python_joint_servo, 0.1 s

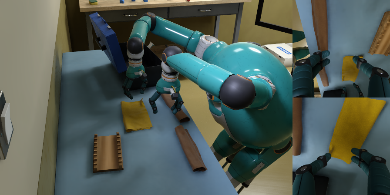R joints 130 68 -85 112 106 -85 48, 475 -138 86, 1 0 -100, 92 40 1, 50, tips 0 -34 146, 12 33 147, -12 33 147. L joints 146 77 -90 125 -63 79 76, 409 126 151, 6 -12 -99, 100 -1 6, 57, tips 0 38 146, 12 -37 147, -12 -36 147. Torso joints 336. Base. Camera 688 1076 788, -18 -84 -51, -98 21 0
right.servo_j([2.276, 1.193, -1.487, 1.960, 1.847, -1.486, 0.832])
right.gripper.move(0.050)
right.move_thumb(0.000, -0.034, 0.146)
right.move_index(0.012, 0.033, 0.147)
right.move_middle(-0.012, 0.033, 0.147)
left.servo_j([2.547, 1.345, -1.564, 2.183, -1.107, 1.380, 1.323])
left.gripper.move(0.057)
left.move_thumb(0.000, 0.038, 0.146)
left.move_index(0.012, -0.037, 0.147)
left.move_middle(-0.012, -0.036, 0.147)
torso.move(0.336)
base.move(0.000, 0.000, 0.000)

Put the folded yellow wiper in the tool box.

right.servo_j([2.257, 1.167, -1.472, 1.940, 1.837, -1.485, 0.671])
right.move_middle(-0.012, 0.033, 0.146)
left.servo_j([2.578, 1.355, -1.596, 2.181, -1.093, 1.383, 1.306])
left.move_middle(-0.012, -0.036, 0.146)
